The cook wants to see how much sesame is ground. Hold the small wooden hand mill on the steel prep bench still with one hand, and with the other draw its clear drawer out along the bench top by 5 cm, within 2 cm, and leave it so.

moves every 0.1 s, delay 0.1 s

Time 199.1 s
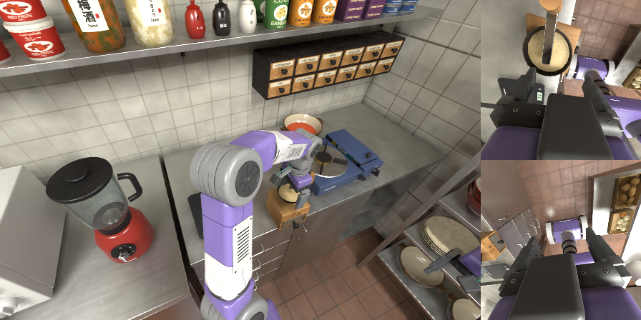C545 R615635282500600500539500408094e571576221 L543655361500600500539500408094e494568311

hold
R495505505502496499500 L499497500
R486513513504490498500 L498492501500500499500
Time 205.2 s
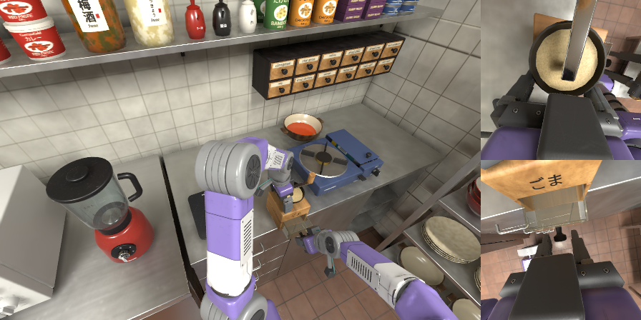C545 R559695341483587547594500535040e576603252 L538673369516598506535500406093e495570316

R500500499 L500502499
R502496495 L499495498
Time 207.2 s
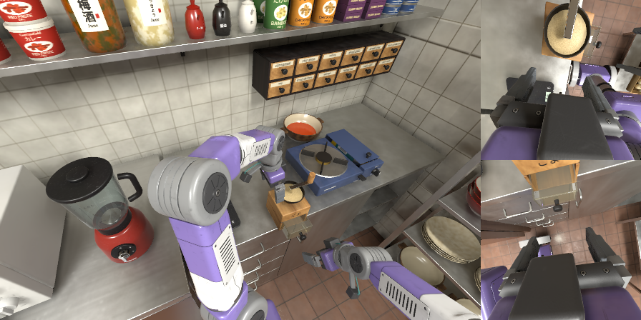C545 R564682324483587547594500535094e581590234 L528650364516599506535500406094e482566301

hold
hold
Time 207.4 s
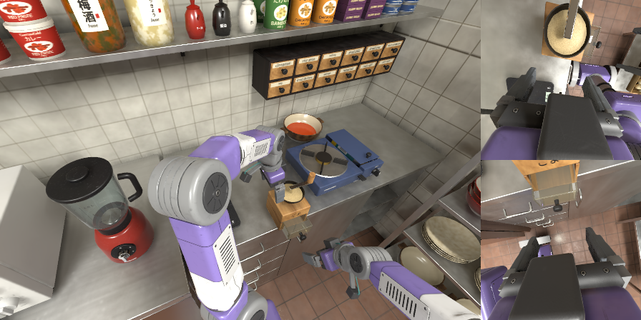C545 R564682324483587547594500535094e581590234 L528650364516599506535500406094e482566301

hold
hold
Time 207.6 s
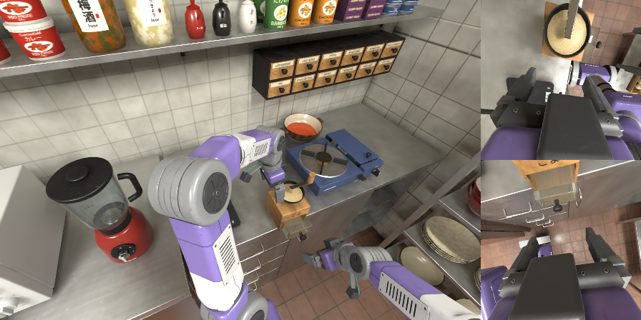C545 R564682324483587547594500535094e581590234 L528650364516599506535500406094e482566301

hold
hold
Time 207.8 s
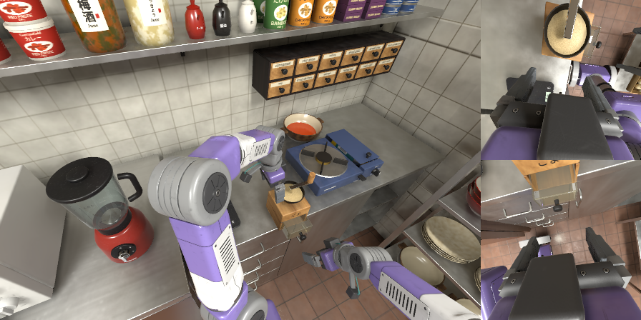C545 R564682324483587547594500535094e581590234 L528650364516599506535500406094e482566301

hold
hold
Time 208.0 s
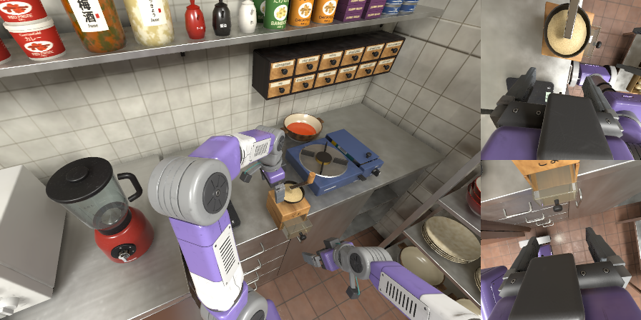C545 R564682324483587547594500535094e581590234 L528650364516599506535500406094e482566301

done
